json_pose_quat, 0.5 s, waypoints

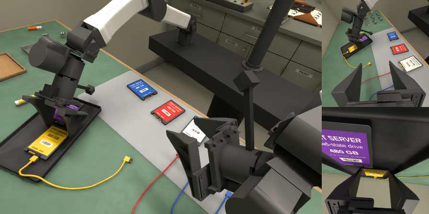R 694 -162 17, 63 31 -71, -44 90 -1, 75. L 527 126 184, 4 -84 -54, -99 4 -14, 75. Camera 750 266 477, -52 -50 -69, -75 65 10
{"right": {"position": [0.694, -0.162, 0.017], "rotation": [0.369, -0.213, 0.901, 0.083], "gripper": 0.075}, "left": {"position": [0.527, 0.126, 0.184], "rotation": [0.299, 0.585, -0.656, 0.372], "gripper": 0.075}}

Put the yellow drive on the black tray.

{"right": {"position": [0.688, -0.163, 0.068], "rotation": [0.372, -0.214, 0.899, 0.083]}, "left": {"position": [0.527, 0.126, 0.183], "rotation": [0.300, 0.585, -0.655, 0.372]}}
